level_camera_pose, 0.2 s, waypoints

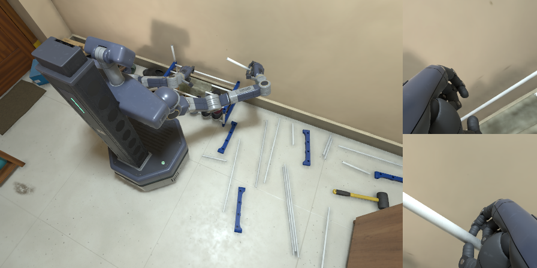R 232 1105 1051, -45 67 59, 36 -47 80, 2, tips 18 34 106, 18 58 107, 6 45 63, -10 43 56, -22 42 51. L -129 1207 1105, 19 90 39, -40 44 -81, 18, tips 17 -24 106, 17 -70 107, 6 -43 74, -10 -40 66, -21 -39 60. Base. Camera 1586, -5 88 48, 100 5 0
R558776513455567559536453580002t500500500i500500500m500500500r500500500l500500500 L468802526519590539460544419018t500500500i500500500m500500500r500500500l500500500 B500500500

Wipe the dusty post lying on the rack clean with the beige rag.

R553778515457576548534465587000t503519488i504482488l501499501 L468802526519590539460543419019t500501501i499499500r500500499
